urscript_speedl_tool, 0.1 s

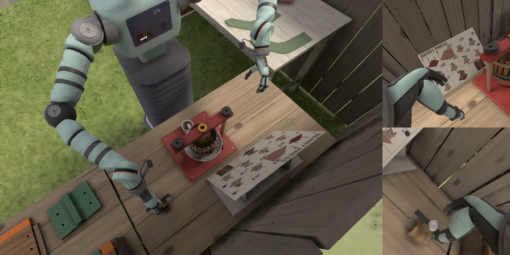R -181 831 88, 0 100 0, 57 0 -82, 46, tips 12 10 105, 18 69 105, 4 69 105. L 223 714 542, -33 92 -20, -52 0 85, 70, tips 13 2 105, 18 -80 106, 3 -81 106. Base. Camera 966, -5 90 43, 100 5 0

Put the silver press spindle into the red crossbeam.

speedl(in_tool([-0.003, -0.002, 0.047, 0.00, 0.00, 0.00]), a=5) # right
rq_move(108) # right
set_thumb([0.000, 0.000, 0.000]) # right
set_index([0.000, 0.000, 0.000]) # right
set_middle([0.000, 0.000, 0.000]) # right
speedl(in_tool([0.000, 0.000, 0.000, 0.00, 0.00, 0.00]), a=5) # left
rq_move(33) # left
set_thumb([0.000, 0.000, 0.000]) # left
set_index([0.000, 0.000, 0.000]) # left
set_middle([0.000, 0.000, 0.000]) # left
set_base([0.000, 0.000, 0.00])
